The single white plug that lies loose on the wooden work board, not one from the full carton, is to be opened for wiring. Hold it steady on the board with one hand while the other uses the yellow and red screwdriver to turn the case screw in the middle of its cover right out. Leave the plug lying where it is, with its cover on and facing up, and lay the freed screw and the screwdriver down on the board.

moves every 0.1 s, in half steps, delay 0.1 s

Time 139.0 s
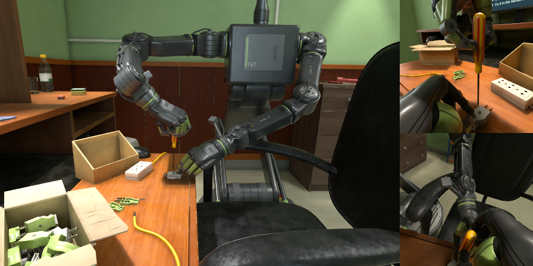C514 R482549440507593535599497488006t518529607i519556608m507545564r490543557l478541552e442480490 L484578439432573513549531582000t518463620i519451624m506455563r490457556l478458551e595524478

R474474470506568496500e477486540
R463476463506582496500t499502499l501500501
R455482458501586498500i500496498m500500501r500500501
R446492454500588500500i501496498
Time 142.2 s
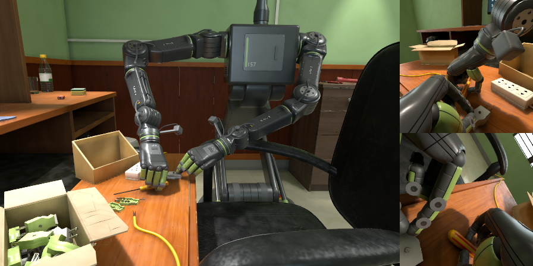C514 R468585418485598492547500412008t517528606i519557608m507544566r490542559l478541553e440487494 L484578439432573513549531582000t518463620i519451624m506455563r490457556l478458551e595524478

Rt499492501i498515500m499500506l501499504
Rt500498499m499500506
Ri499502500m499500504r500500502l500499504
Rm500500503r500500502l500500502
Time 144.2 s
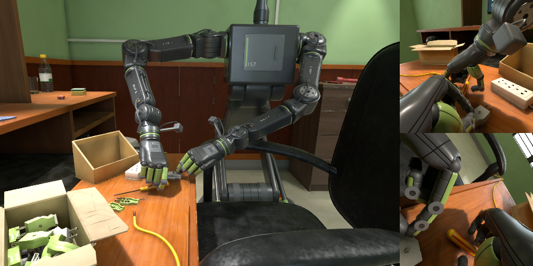C514 R468582419485599492546500411022t517521606i517571608m506544574r490540566l479539559e440486495 L484578439433573513549531582000t518462620i519452623m506455563r490457556l478458551e595524478

R512468522500534496500t500501500i500496500m500499500r500499500 Lt497509503i498494502m500499499r500499500
R516476530499546493500t500507500i500495500m500500501r500499500 Lm500500502r500500502l501501502
R519480534499554493500m500500501r500500501 Lt497503501i500502499m500501504r500501504l501502503
R522484535499558491500t500503500i500495500 Lt498495498i502512495r500501502
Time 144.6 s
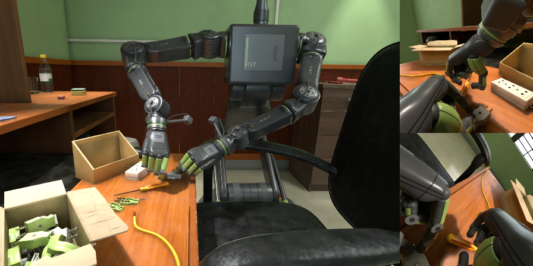C514 R471576425488599496515498401009t517530607i517565608m506543575r490540566l479539559e437487503 L484578439432573513549531582000t518464620i518448625m506455564r490457557l478459552e595524478

R521486537498560490500t500501500i500497500r500501500 Lt498493498i502514494m500500501l500499500
R520486536499560491500 Li501510496m500500499r500499498l500499499
R519486538499560491500t500502500i500499500 Lt498498500i499505498m500500497l500499498
R521488537499558491500t501501499i501496499m500500499r500500499e507512488 Lt497506503i497496502m500500497r500499498l500499498
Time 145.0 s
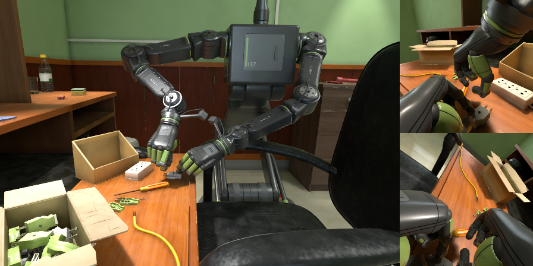C514 R475573432493600499476498403007t517531607i518563608m506543575r490540566l479539559e437489505 L484578440432573513549531582000t518462620i520453623m506455564r490457557l478458552e595524478

R520494534499554493500t500501500i500499500m500500499r500499500e509512482 Lt497508503i498495502m500500499r499500500l501500500
R516502528500546494500m500501500 Lt497505501i499499500m500500503r500501502l501501502
R511518522502530496500m500500501 Lt498498499i501508496
R505526513501516498500i500501500 Lt498492498i502514494m500500502r500500501
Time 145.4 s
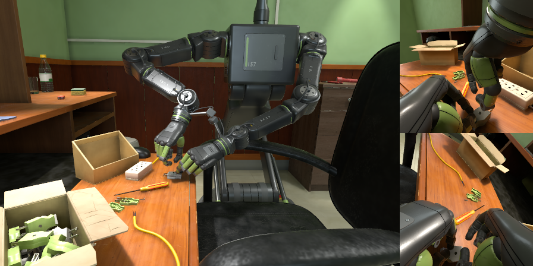C514 R479573439499600500442499418005t517532606i518561608m506544574r490540566l479539559e438492502 L484578439432573513549531582000t518463621i518449624m506456564r490458557l479459552e595524478

R502522505501508498500r500501500 Li502511495m500500499r500500499l500500499
R504514502 Lm500500498r500499498l500499499
R502506501 Lt497502501i497502499m500500497r500499498l500499498
Lt497508502i496496501m500499498
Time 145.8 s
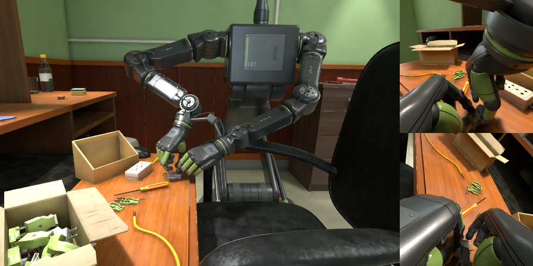C514 R480578440500600500438500421006t517532607i518562608m506543575r490540566l479539559e440495500 L484578440432573513549531582000t518461621i522452624m506455564r490457557l478459552e595524478

Lm500500501r500501501l500500501
Lt497502500i499504498m500501504r500501502l501501502
Lt498495498i502512495m500501503
Lt498493498i502513495m500499500r499500500l501500500
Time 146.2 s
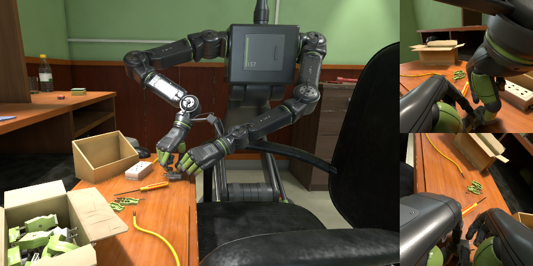C514 R480578440500600500438500421006t517532607i518562608m506543575r490540566l479539559e440495500 L484578439432573513549531582000t518462621i518450624m506456565r490458558l478459552e595524478

Lt498494498m500499498r500499498l500499499
Lt498499500i499505498m500500497l500499498
Lt497508502i497496501m500500497r500499498
Li497496501m500501500r499500500l500501500
